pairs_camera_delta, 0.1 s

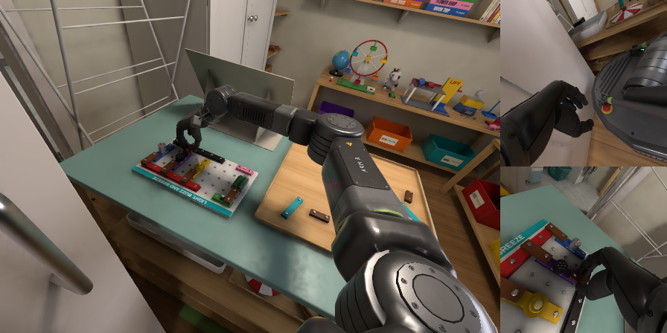R -202 -67 704, -14 73 67, -91 -37 20, 17, tips 14 31 125, 23 63 126, 6 63 126, -10 43 56, -22 42 51. L -247 789 288, -5 63 77, 19 77 -61, 31, tips 15 -23 124, 21 -70 126, 4 -70 125, -12 -71 122, -28 -73 109. Base. Head -45 34. Camera 1245, 14 -73 -66

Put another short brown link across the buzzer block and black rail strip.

R: position x=+0 y=+1 z=+1 rotation rx=+0.0 ry=+0.1 rz=-0.1 grip=+4 thumb thumb_x=+0 thumb_y=-2 thumb_z=+0 index index_x=+0 index_y=+3 index_z=-1 middle middle_x=+0 middle_y=+3 middle_z=-1 ring ring_x=+0 ring_y=+0 ring_z=+0 little little_x=+0 little_y=+0 little_z=+0 | L: position x=+0 y=+0 z=+0 grip=-1 thumb thumb_x=+0 thumb_y=+0 thumb_z=+0 index index_x=+0 index_y=+0 index_z=+0 middle middle_x=+0 middle_y=+0 middle_z=+0 little little_x=+0 little_y=-1 little_z=+0 | base forward=+0 left=+0 turn_left=+0.0
